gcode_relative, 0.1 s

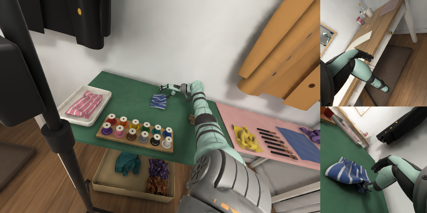R 487 -689 55, 44 14 -89, 81 37 46, 44, tips 13 11 104, 17 67 105, 3 67 105. L 666 220 168, 0 0 -100, -99 -16 0, 81, tips 13 10 103, 18 -89 104, 3 -89 105. Base. Head -55 30. Camera 212 -76 498, 31 -71 -63, -78 -57 26

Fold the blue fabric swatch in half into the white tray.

T1 G91 G1 X-1.8 Y-0.7 Z3.4 A0.5 B1.0 C-2.5 S44.7
